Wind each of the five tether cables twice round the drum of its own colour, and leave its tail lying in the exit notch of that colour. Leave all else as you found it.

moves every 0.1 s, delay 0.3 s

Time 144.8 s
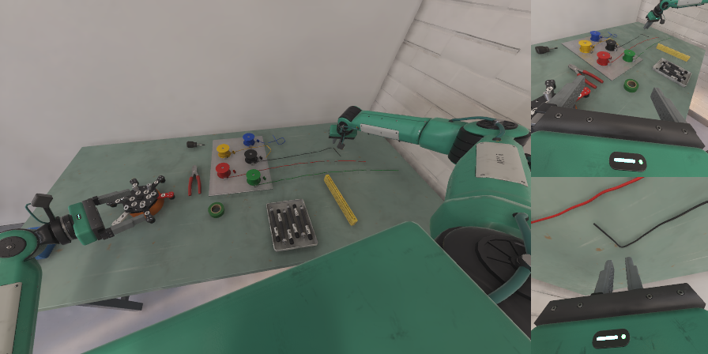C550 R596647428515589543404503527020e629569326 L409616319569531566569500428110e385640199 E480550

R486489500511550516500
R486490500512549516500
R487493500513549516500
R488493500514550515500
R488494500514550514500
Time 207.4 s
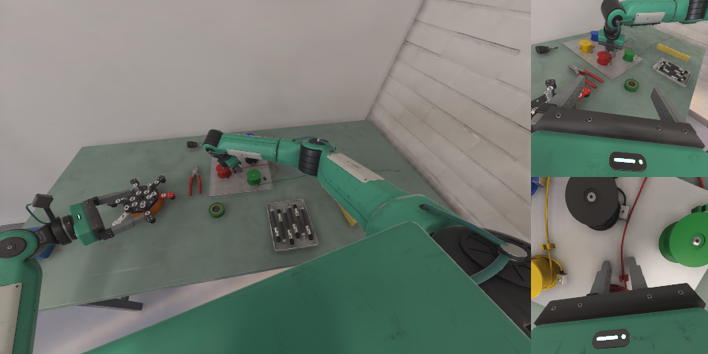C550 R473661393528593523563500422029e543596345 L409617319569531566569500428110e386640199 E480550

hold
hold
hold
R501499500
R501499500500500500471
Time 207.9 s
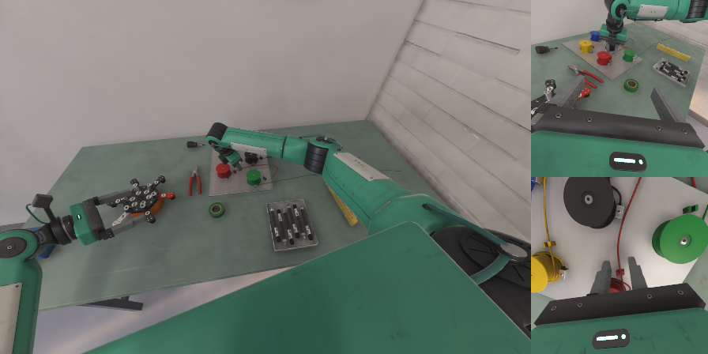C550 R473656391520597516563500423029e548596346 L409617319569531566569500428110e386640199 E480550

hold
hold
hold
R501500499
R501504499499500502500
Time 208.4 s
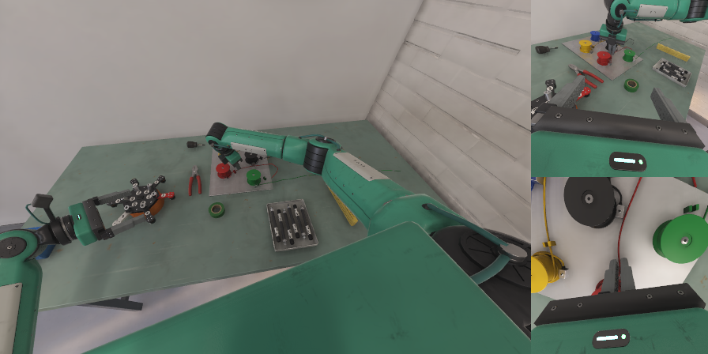C550 R473656391520597516563500422000e547596346 L409617319569531566569500428110e386640199 E480550

R500509499498500503500
R500510500
R500507500
R500503500
R500499500500500501500
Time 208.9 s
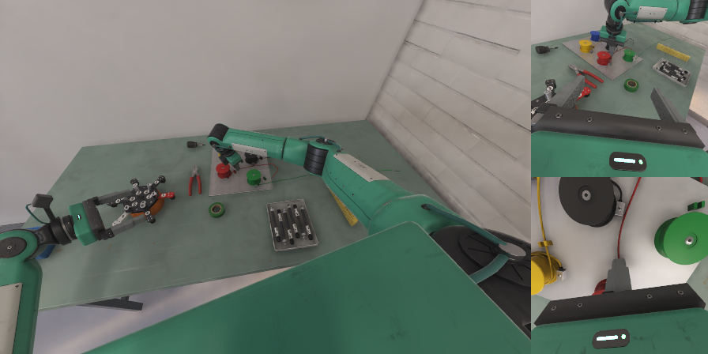C550 R473659391518597514563500422000e548597346 L409617319569531566569500428110e386640199 E480550

R501489500
R502476499500500500516
R502463498502500498500
R501457498504500496533
R498462496505500494500
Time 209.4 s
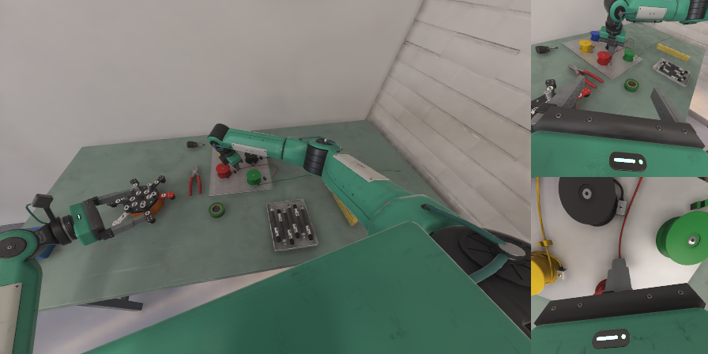C550 R472657391517597514563500423000e548597345 L409617318569531566569499428110e386640198 E480550

R494472493505500493500
R495485494
hold
hold
R502499500501500500500
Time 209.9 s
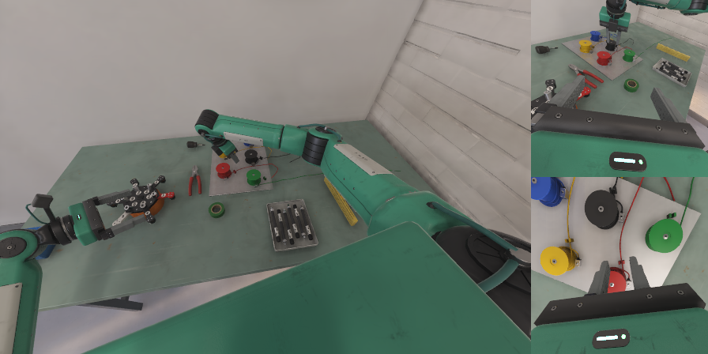C550 R470639389526594521563500423033e545588348 L409617319569531566569499428110e386640199 E480550

hold
R501499499
hold
hold
R529498500500502499500
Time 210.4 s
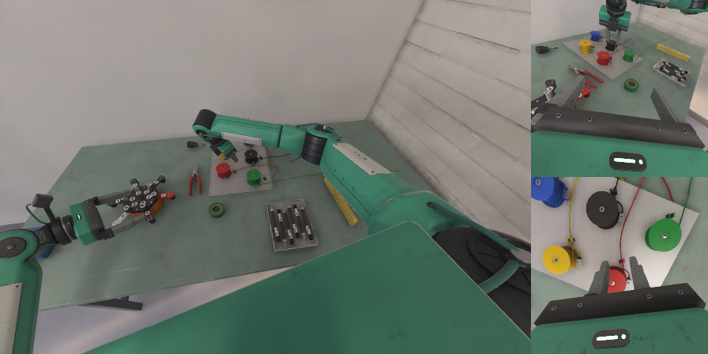C550 R470639389526594522563501423033e545588348 L409617319569531566569500428110e386640199 E480550

R557496501500505499500
R571496502501506500500e562497505
R570497501501505499497e562490502
R568497501500505498500e558491498
R568497501500506498500e557495493
R568498500500506499500e556496489
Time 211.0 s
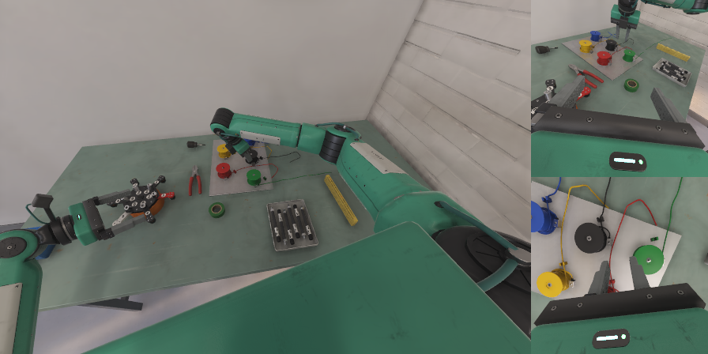C550 R489638390528594522559501419033e562587350 L409617318569531566569500428110e386640198 E480550

R568498500500506499500
R568499501500506498500
R568499501501505498500
R567499501501505498500
R567499501500506498497
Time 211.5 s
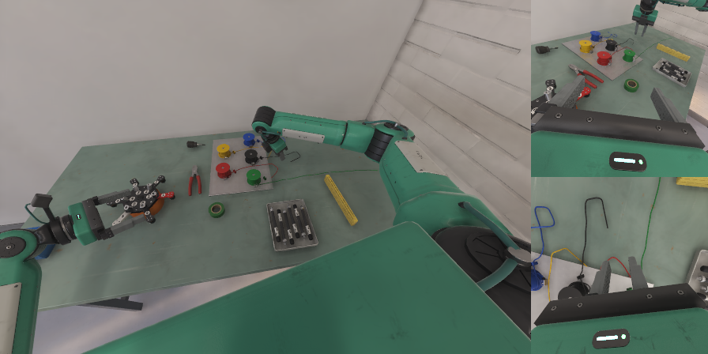C550 R525637390532593520551501414030e594584345 L409616319569531566569500428110e385640199 E480550

R567499501500506499500
R566500501501506499500
R566500500501507498500e535487474
R566500500501507498500e532486474
R567501501501507498500e529487474
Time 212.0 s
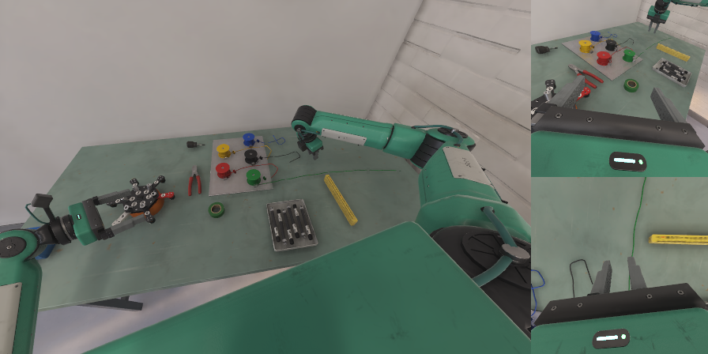C550 R561637391536592517542500409027e620579333 L409616319569531566569500428110e385640199 E480550

R567502501500507498497
R566501501500507498500
R565502500501508497500
R566503500501509497500
R566504500501511497496
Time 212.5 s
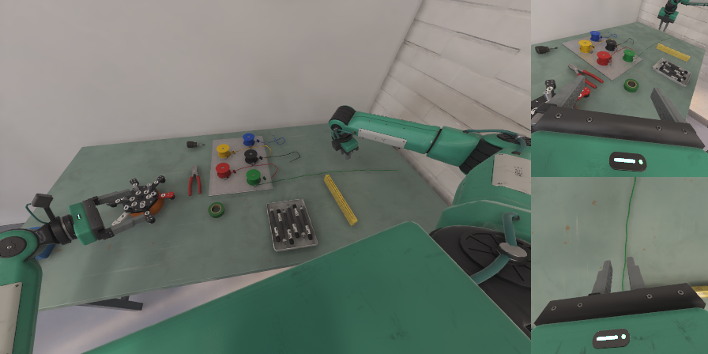C550 R597638392541590513530500405024e637573318 L409616319569531566569500428110e385640199 E480550

R563507500501515496500
R556508500501518495500
R534505499500512496500
R511501499
hold
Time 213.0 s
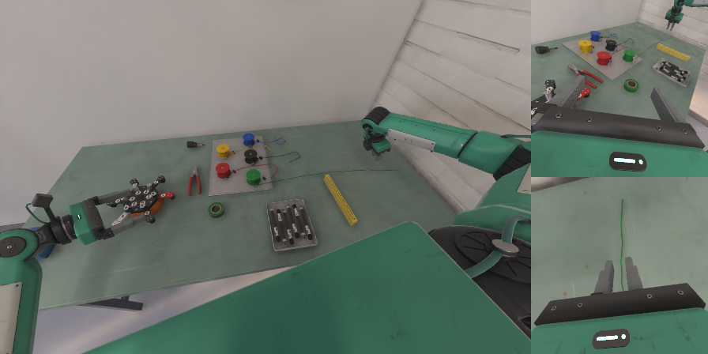C550 R632641392548588505510500401020e644569308 L409616319569531566569500428110e385640199 E480550

hold
hold
hold
R497499499
hold
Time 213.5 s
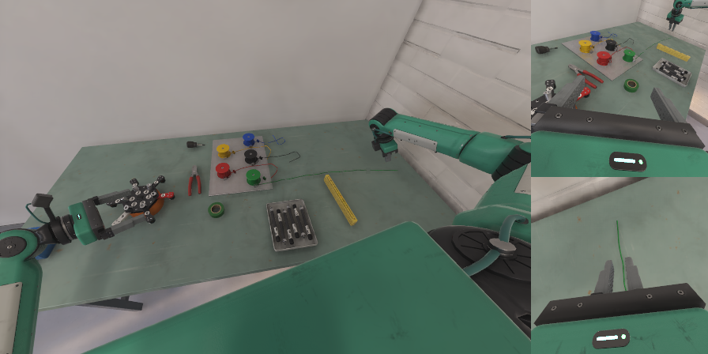C550 R641643392551586499500500400020e644570308 L409616319569531566569500428110e385640199 E480550

hold
hold
R515507498500501506500
R529516498500501514500
R530524497500500521500
R520528498501500524500
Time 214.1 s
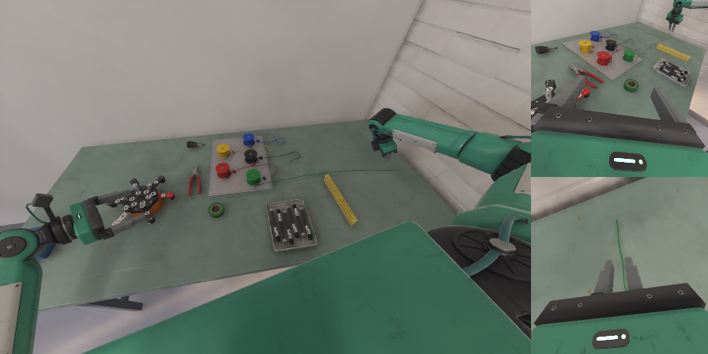C550 R640643392551586500500500400020e644570308 L409616319569531566569500428110e385640199 E480550

R512529499501500516500
R506527499501500506500
R502522499
R501516499
R500508499500500500500
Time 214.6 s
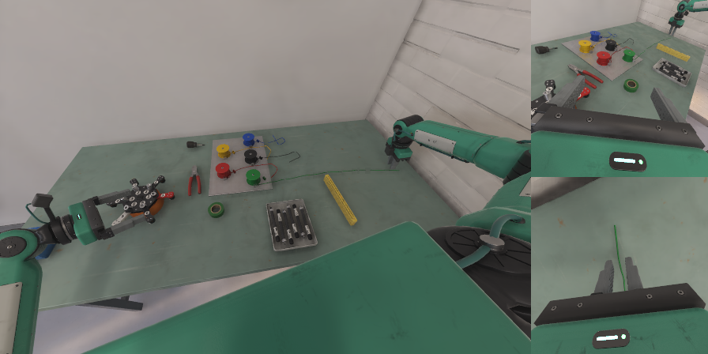C550 R652656392522598499499500400020e646570305 L409616319569531566569500428110e385640199 E480550

R499505499500500500480
hold
hold
R500505499
hold
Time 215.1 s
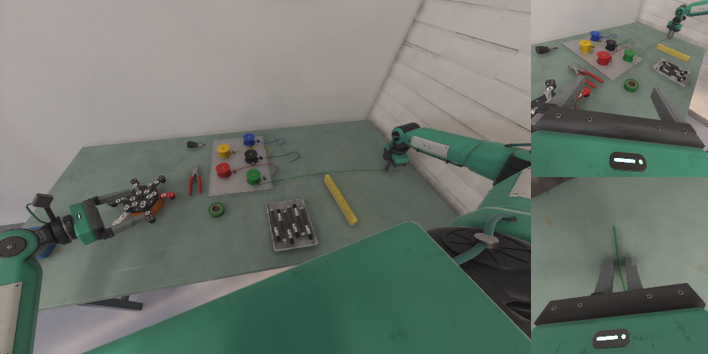C550 R654662392520598500499500400011e646573307 L409617319569531566569500428110e385640200 E480550

hold
R493486499500498499500
R486465499500497498500
R478445498501494497500
R471437497501490495500
R465437498502487493500
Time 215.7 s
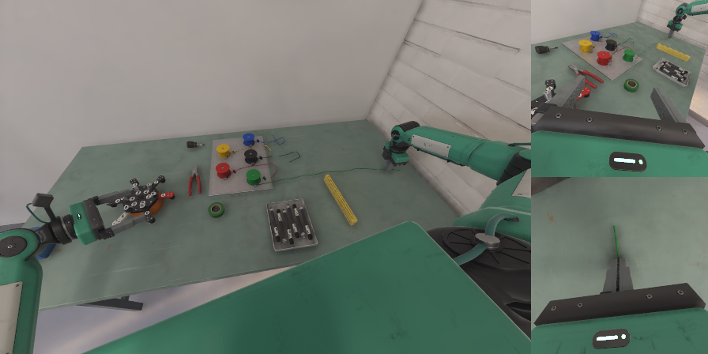C550 R651658392521598501501500400001e646572305 L409616319569531566569500428110e385640199 E480550

R462440500504484492500
R460442500506482492500
R458442499507480493500
R458442499509479494500
R457442499511478496500
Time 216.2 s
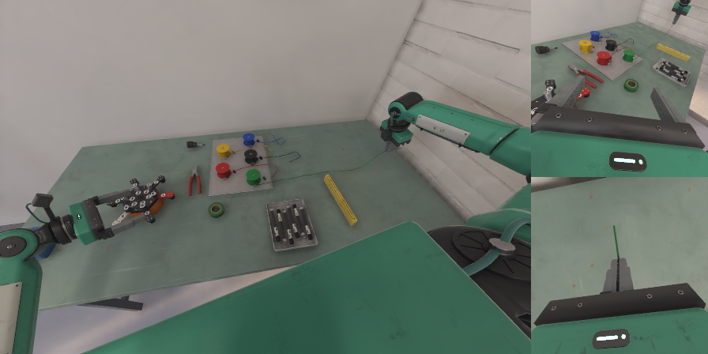C550 R634627392531594511523504403001e650564299 L409616319569531566569500428110e385640199 E480550

R457442499511479499500
R458441499511480501500
R459440499510482503500
R459440498508485505500e495497511
R460440497505490506500e490496520 Le501499500
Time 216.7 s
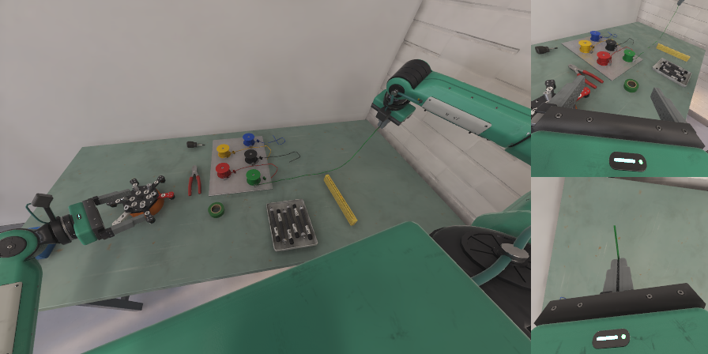C550 R609593392526586543562519424001e652560296 L409616319569531566569500428110e385640199 E480550

R461440497503494505500e483496530
R462440496501497505500e478495538 Le500501501
R462441495499498505500e471490542
R462440494499499504500
R461440494499499504500e465477540
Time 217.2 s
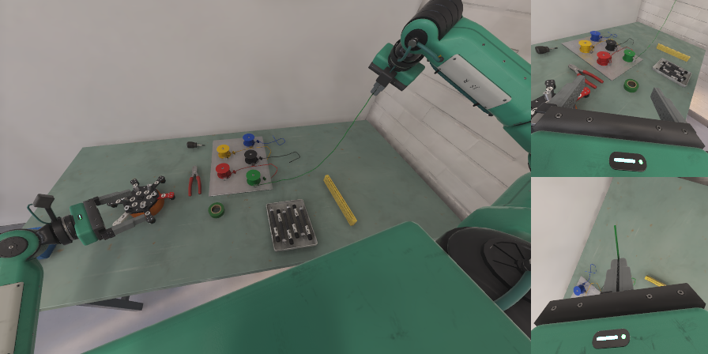C550 R588562391510584554571532437001e645558308 L409617319569531566569500428110e385640199 E480550

R459443495499499505500e467464531
R456445497500498505500e469453522
R452449501501496504500e469449516
R447454507502492502500e468448511
R443463514504481495500e464455512
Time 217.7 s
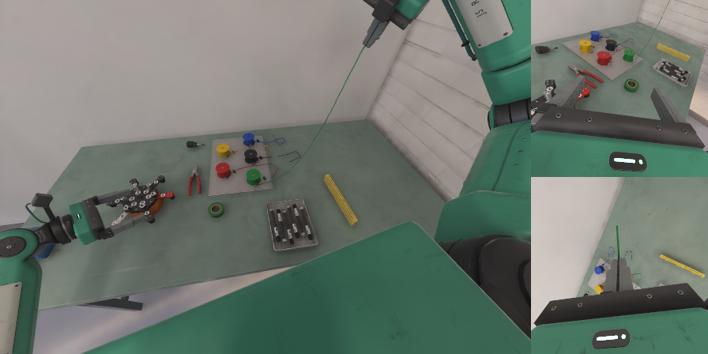C550 R569533389502585552570536438001e632547324 L409616319569531566569500428110e385640199 E480550

R439471520505470489500e458468517
R437481526506465485500e453479521
R441488528507466485500e454486519
R463495518505478490500
R488498506
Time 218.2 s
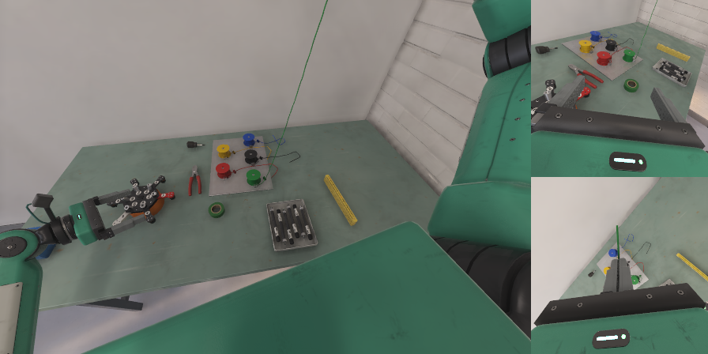C550 R539513397491583554589531467001e613523332 L409617319569531566569500428110e385640199 E480550

hold
hold
hold
hold
R500501500
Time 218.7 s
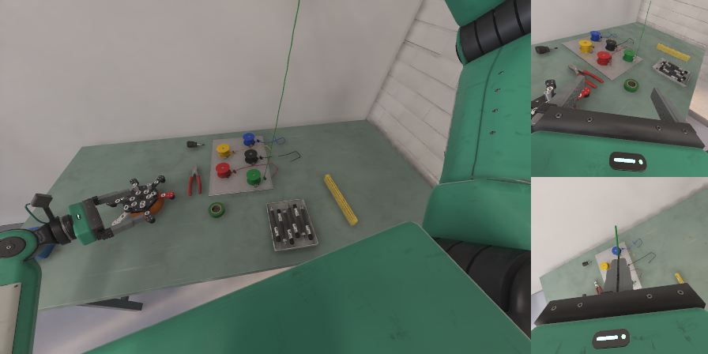C550 R526510403487582556597521492001e600518337 L409616319569531566569500428110e385640199 E480550

hold
hold
hold
hold
hold
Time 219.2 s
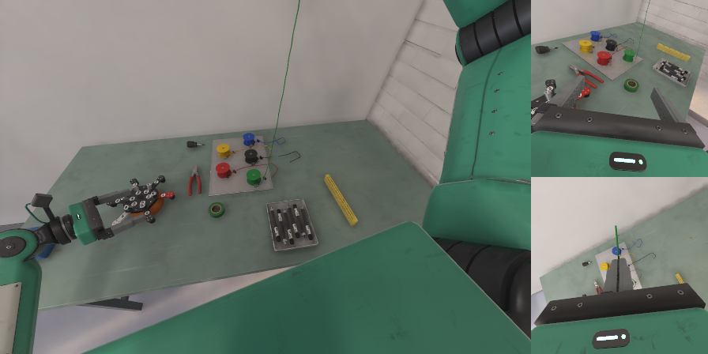C550 R526511403487582556597521492001e601519337 L409616319569531566569500428110e385640199 E480550

hold
hold
hold
hold
hold
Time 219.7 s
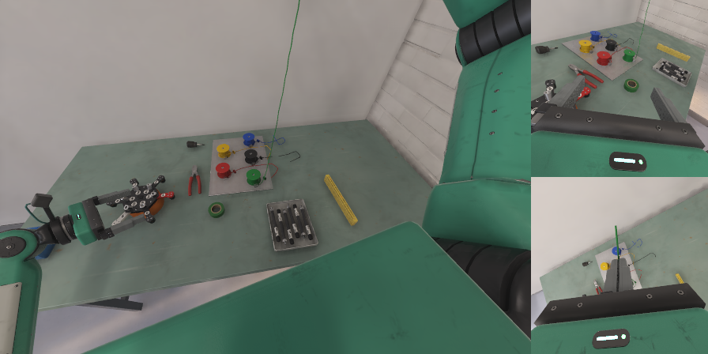C550 R526511403487582556597521492001e601519337 L409616319569531566569500428110e385640199 E480550

hold
R475500511505482491500
R450501523509464481500
R437507523510458476500
R438511514511457476500
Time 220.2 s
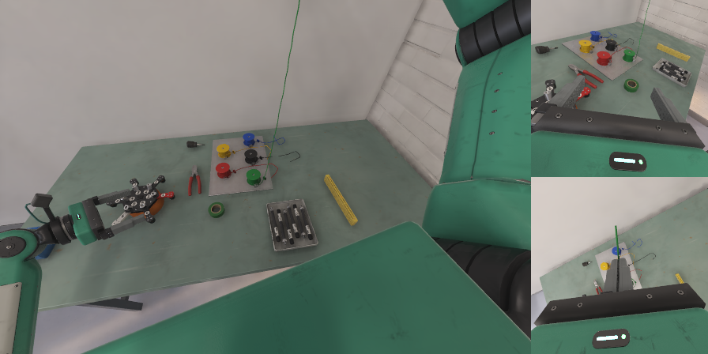C550 R525511404486581556598520495001e601519337 L409616319569531566569500428110e385640199 E480550

R442516501512457476500
R446519490512457477500
R448524482512457477500
R451528478513457477500
R456533473513458477500
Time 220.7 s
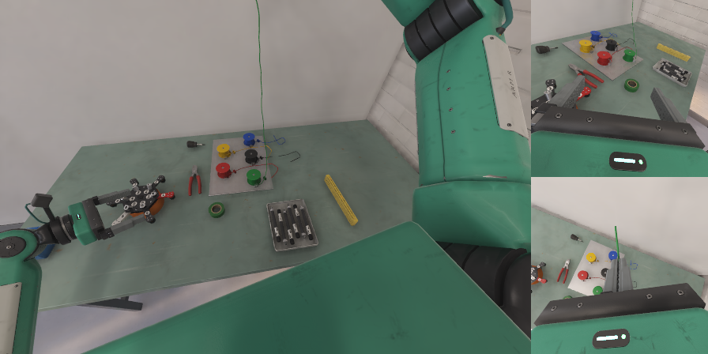C550 R493517411477579557571474566001e581518343 L409616318569531566569499428110e386640199 E480550

R462536469513458477500
R466538464513459478500e492509505
R470541458513460479500
R476542453513460479500
R482541450513459479500
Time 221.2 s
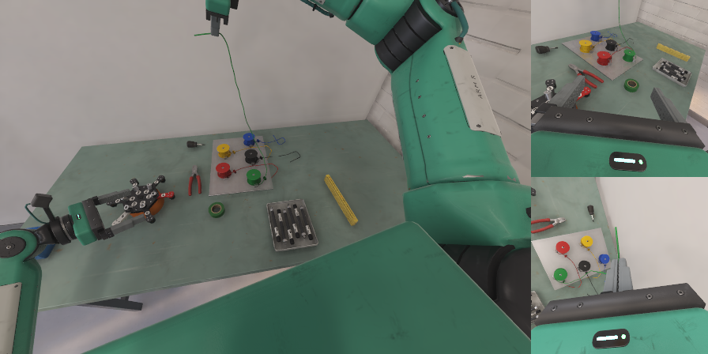C550 R467537396467578552480440577001e571524347 L409616318569531566569499428110e386640199 E480550

R491536446513459479500
R501531442513458478500
R512524441513458478500
R522520442513458478500e516495496
R534517446511458477500
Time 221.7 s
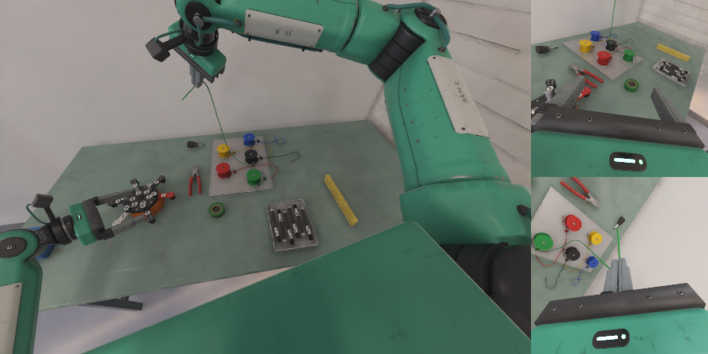C550 R458558369461581545416449519000e571528349 L409617319569531566569499428110e386640199 E480550

R545514451509459475500
R555512460506460474500
R563511469504460474500
R568509479502462476500
R571507488501466479500e551509484
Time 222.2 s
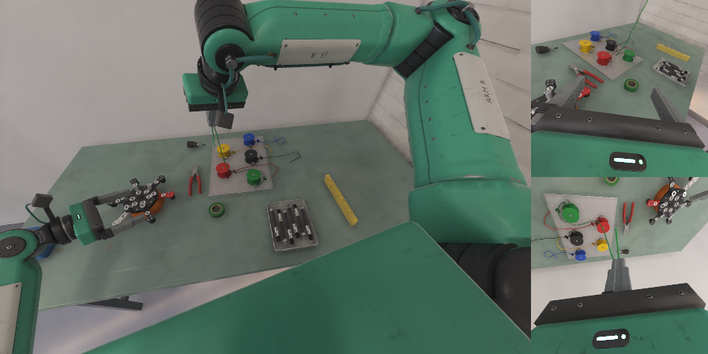C550 R477567341468589533418492444000e584526346 L409616319569531566569500428110e386640199 E480550

R572504498500474483500
R571502505499482486500
R569503513499495490500
R567504520499507494500e555519467
R565505526500515498500
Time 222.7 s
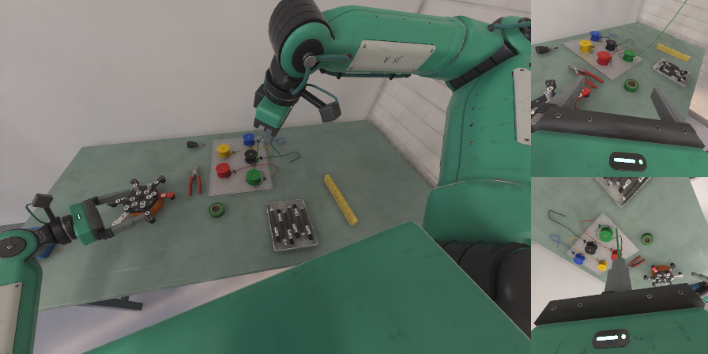C550 R509571336484596523460515410000e606530339 L409617319569531566569500428110e386640199 E480550

R563507531503518500500
R559509537505519500500
R556511542507519500500
R553513546509517500500
R550516547511514500500
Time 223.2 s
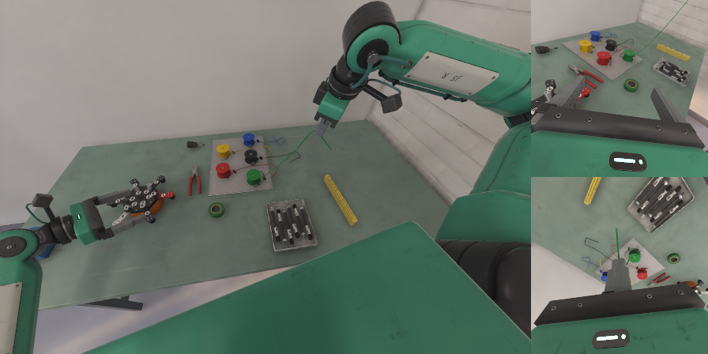C550 R543575349493596526447518417000e633542321 L409616319569531566569500428110e385640199 E480550

R547521547512512500500
R545527547512510499500
R542533544511507497500
R539539541510504496500
R536546536508503497500
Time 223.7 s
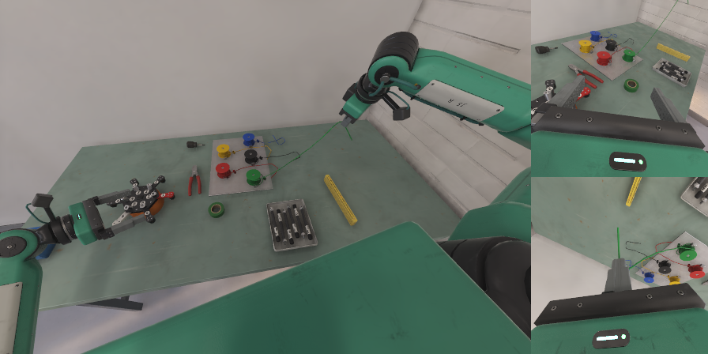C550 R569585373502591542429531437000e646553306 L409616319569531566569500428110e385640199 E480550

R534550530506504498500
R531554525502506500500
R529557521499507501500e498503506
R526560517497507502500e496503510
R524562513496507503500e493505515
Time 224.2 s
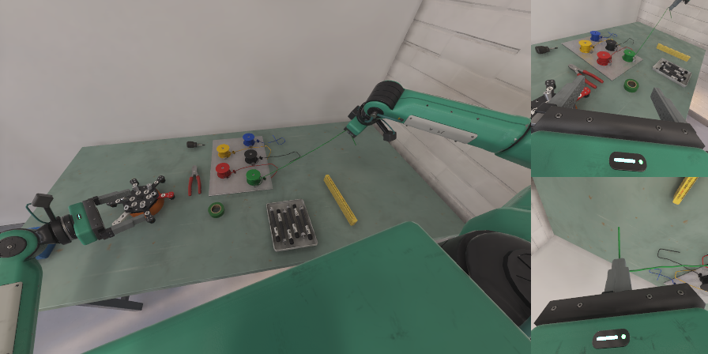C550 R588609392509584553427542446000e650559299 L409616319569531566569500428110e385640199 E480550

R519562511496507503500e490506518
R515559510497507503500
R510552508498505502500
R506542506499503501500
R503523503
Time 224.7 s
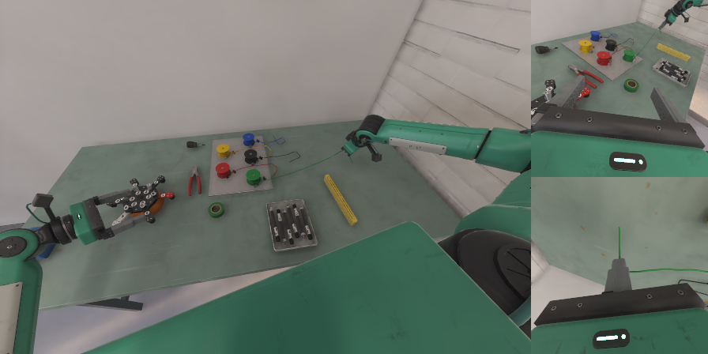C550 R599642400511588546419535452000e647561305 L409616319569531566569500428110e385640199 E480550

R502507501
hold
R500498499
hold
hold
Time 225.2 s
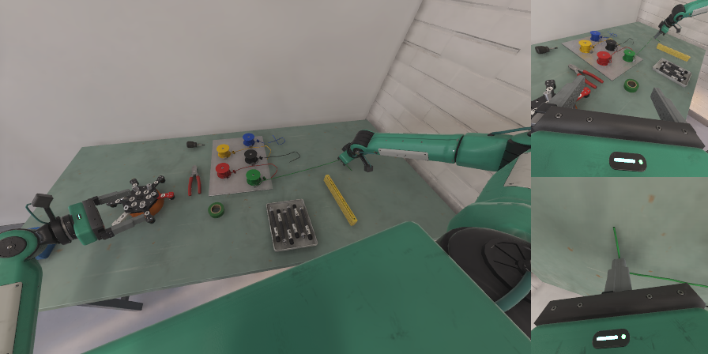C550 R602658403512589544417533455000e643564311 L409616319569531566569500428110e385640199 E480550

R500497499
hold
R500497499
hold
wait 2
R500499499500500500520
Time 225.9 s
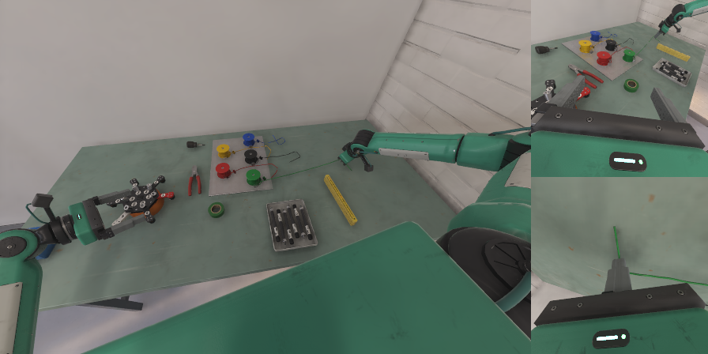C550 R602657403512589544417533455000e643564311 L409616319569531566569500428110e385640199 E480550

hold
hold
hold
R499496499500504502500
R496484498502518507500
